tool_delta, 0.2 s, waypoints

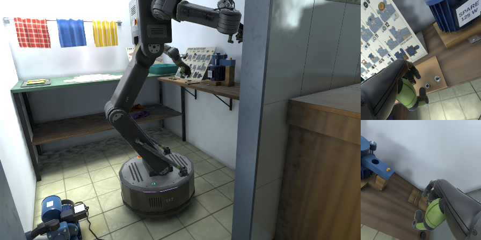R 322 -9 1333, 0 100 0, 87 0 50, 23, tips 17 21 106, 17 73 107, 6 44 74, -10 40 66, -21 39 60. L 33 227 1688, 0 100 1, -75 1 -66, 12, tips 17 -27 107, 17 -66 108, 6 -43 74, -10 -41 66, -21 -39 59. Base. Camera 1027, -1 32 95, 100 3 0

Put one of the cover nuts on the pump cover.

R500500500500500500501t500500500i500501500m500500500r500500500l500500500 L500500508500500500500t500500500i500500500m500500500r500500500l500500500 B500500500
